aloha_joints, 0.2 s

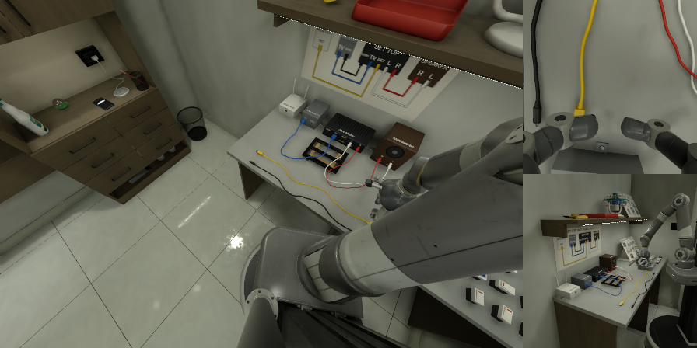R joints 57 7 16 138 -14 37 -26, 328 -237 76, 4 -4 -100, 94 -35 5, 23, tips 0 -24 158, 30 124 157, 0 22 160, -30 125 157. Torso joints 667. Base. Camera 6 169 741, 51 9 -86, 18 -98 0
[0.994, 0.123, 0.281, 2.415, -0.236, 0.641, -0.461, 0.15, 0.000, -0.024, 0.158, 0.030, 0.124, 0.157, 0.000, 0.022, 0.160, -0.030, 0.125, 0.157, 0.667, 0.000, 0.000, 0.000]

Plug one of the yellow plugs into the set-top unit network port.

[1.014, 0.096, 0.244, 2.475, -0.212, 0.622, -0.396, 0.15, 0.000, -0.024, 0.158, 0.030, 0.124, 0.157, 0.000, 0.022, 0.160, -0.030, 0.125, 0.157, 0.667, 0.000, 0.000, -0.001]
